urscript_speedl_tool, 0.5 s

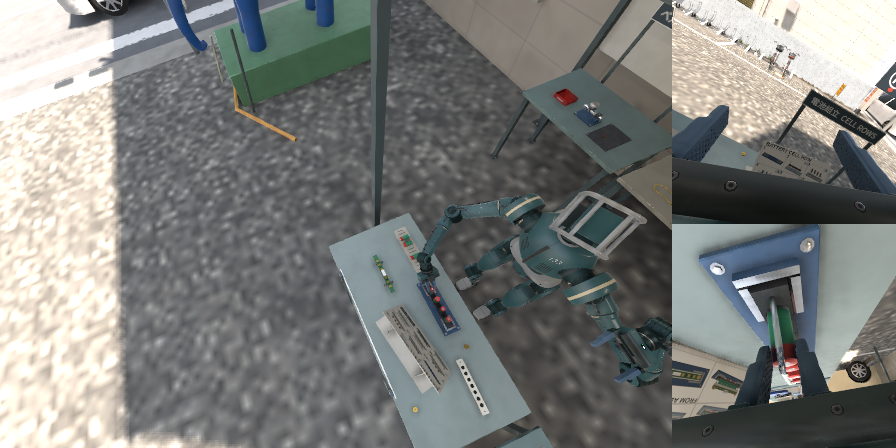R 358 1663 376, 24 76 -60, 93 0 38, 25. L 751 1097 -1, -89 7 -44, -44 -28 85, 110. Base. Camera 1743, -11 89 44, 99 12 0

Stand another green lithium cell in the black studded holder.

speedl(in_tool([0.010, 0.000, 0.013, 0.00, 0.00, 0.00]), a=5) # right
rq_move(218) # right
speedl(in_tool([0.000, 0.000, 0.000, 0.00, 0.00, 0.00]), a=5) # left
rq_move(0) # left
set_base([0.000, 0.000, 0.000])
